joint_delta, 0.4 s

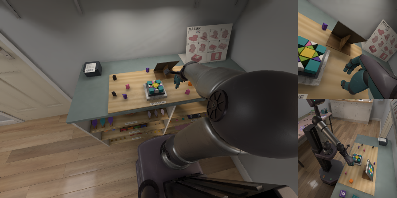R joints -7 -3 -30 122 4 23 -9, 435 -137 924, -1 0 -100, 95 -31 -1, 24, tips 15 27 124, 23 66 125, 7 67 125, -10 40 66, -21 39 59. Torso joints 542. Base. Head -12 54. Camera 12 139 1418, 57 -12 -81, -20 -98 0

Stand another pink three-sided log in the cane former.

R594575434488733469253501t500500500i500500500m500500500r500500500l500500500 B500500500
